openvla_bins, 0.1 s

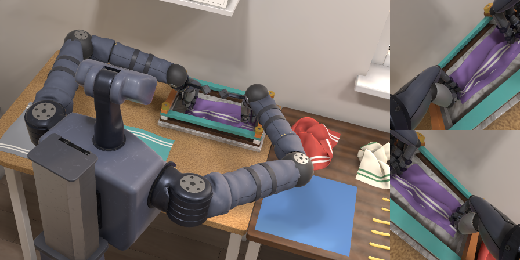R 170 -37 1970, -8 72 69, 11 -68 73, 0, tips 14 44 122, 22 47 125, 5 49 126, -13 47 122, -27 49 109. L -16 -86 2003, -8 72 69, -45 59 -67, 0, tips 16 -34 124, 20 -47 125, 3 -45 125, -12 -47 122, -28 -49 109. Base. Camera 2144, 8 -72 -69

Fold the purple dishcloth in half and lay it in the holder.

128 129 128 128 128 128 0 127 122 131 128 131 130 128 130 130 128 128 128 128 128 128 128 129 128 128 128 128 0 128 128 128 128 128 128 128 128 128 128 128 128 128 128 128 128 128 128
